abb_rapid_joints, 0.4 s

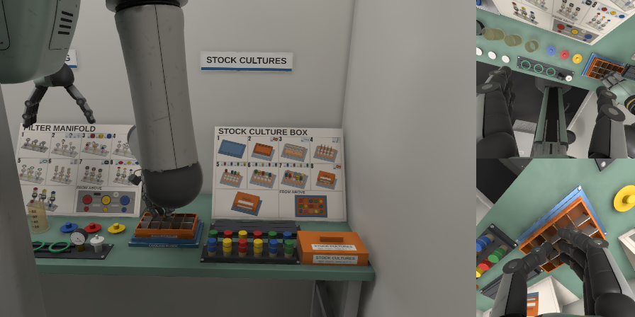R joints -9 6 -12 106 38 -97 -69, 395 -241 90, 0 0 -100, 73 69 0, 7, tips 0 -13 145, 23 12 147, 0 12 147, -23 12 147. L joints 100 12 -106 99 -75 7 -94, 485 13 334, 0 0 -100, 0 -100 0, 126, tips 0 76 145, 23 -74 147, 0 -74 147, -23 -74 147. Torso joints 931. Base. Camera -487 -269 529, 93 -18 -32, -19 -98 1
T_ROB_R: MoveAbsJ [-8.9,6.3,-11.7,105.5,38.5,-96.8,-69.1], vmax, fine, tool0;
T_ROB_R: g_MoveTo 7.3;
T_ROB_R: Set_thumb [0.0,-13.5,144.7];
T_ROB_R: Set_index [23.0,11.7,146.6];
T_ROB_R: Set_middle [0.0,11.5,146.7];
T_ROB_R: Set_ring [-23.0,11.6,146.8];
T_ROB_L: MoveAbsJ [99.6,12.3,-106.0,98.5,-74.9,7.2,-94.1], vmax, fine, tool0;
T_ROB_L: g_MoveTo 126.1;
T_ROB_L: Set_thumb [0.0,75.8,144.9];
T_ROB_L: Set_index [23.0,-74.1,146.5];
T_ROB_L: Set_middle [0.0,-74.1,146.5];
T_ROB_L: Set_ring [-23.0,-74.1,146.5];
Set_torso [930.5];
Set_base [0.0,0.0,0.0];

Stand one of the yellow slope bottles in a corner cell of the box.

T_ROB_R: MoveAbsJ [-9.0,6.5,-11.6,105.6,38.6,-97.1,-68.7], vmax, fine, tool0;
T_ROB_R: g_MoveTo 11.2;
T_ROB_R: Set_thumb [0.0,-18.5,146.7];
T_ROB_R: Set_index [23.0,18.7,148.6];
T_ROB_R: Set_middle [0.0,16.5,148.2];
T_ROB_R: Set_ring [-23.0,19.1,148.8];
